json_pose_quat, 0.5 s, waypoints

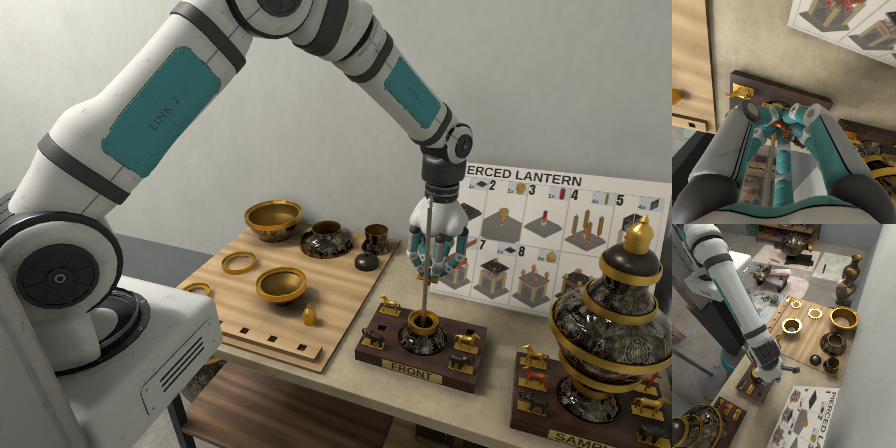R 547 -313 136, -6 1 -100, -63 -78 3, 10, tips 0 -15 146, 10 -4 145, 7 10 145, -7 9 145, -15 -4 146. Base. Camera -187 -435 641, 80 36 -48, 38 -92 -5
{"arm": {"position": [0.547, -0.313, 0.136], "rotation": [0.006, 0.943, -0.332, -0.032], "gripper": 0.010, "thumb": [0.000, -0.015, 0.146], "index": [0.010, -0.004, 0.145], "middle": [0.007, 0.010, 0.145], "ring": [-0.007, 0.009, 0.145], "little": [-0.015, -0.004, 0.146]}, "base": [0.000, 0.000, 0.000]}

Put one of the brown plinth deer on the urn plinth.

{"arm": {"position": [0.515, -0.405, 0.125], "rotation": [0.007, 0.938, -0.346, -0.002], "gripper": 0.006, "thumb": [0.000, -0.013, 0.145], "index": [0.009, -0.003, 0.145], "middle": [0.006, 0.008, 0.145], "ring": [-0.006, 0.008, 0.145], "little": [-0.011, -0.005, 0.144]}}
